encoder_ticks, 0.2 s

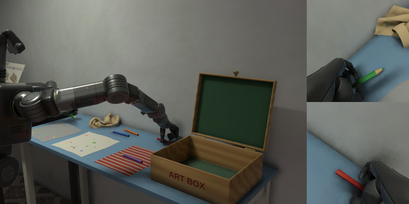R joints -56 125 27 69 108 -22 20, 615 -525 0, 0 -1 -100, 98 -20 0, 14, tips 17 26 106, 17 67 108, 6 44 74, -10 40 66, -21 39 60. L joints 90 42 -84 89 -120 57 -142, 635 181 35, 0 0 -100, -97 26 -1, 2, tips 18 -34 107, 19 -56 108, 6 -44 64, -10 -42 57, -22 -41 52. Torso joints 174. Base. Camera -765 -1268 615, 83 50 -25, 51 -86 -1
1414,3472,2358,2835,3272,1799,2279,14,17,26,106,17,67,108,6,44,74,-10,40,66,-21,39,60,3071,2531,1087,3061,688,2700,435,2,18,-34,107,19,-56,108,6,-44,64,-10,-42,57,-22,-41,52,174,0,0,2048

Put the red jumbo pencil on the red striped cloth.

1410,3473,2359,2833,3273,1801,2279,14,17,27,106,17,67,108,6,44,73,-10,40,65,-22,39,59,3071,2530,1087,3061,688,2700,435,0,18,-36,105,20,-53,106,6,-44,64,-11,-42,58,-21,-40,53,174,0,0,2048
